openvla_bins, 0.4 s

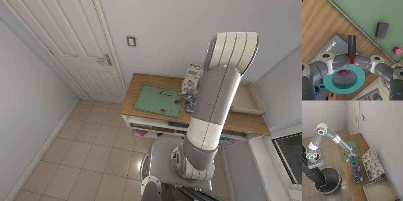R 326 13 882, -8 48 88, -44 -81 40, 6, tips 0 -17 158, 30 95 176, 0 12 161, -30 95 176. Base. Camera 1724, 0 -56 -83

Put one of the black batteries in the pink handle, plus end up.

157 113 120 136 203 176 0 128 128 128 128 128 128 128 128 128 128 128 128 128 128 128
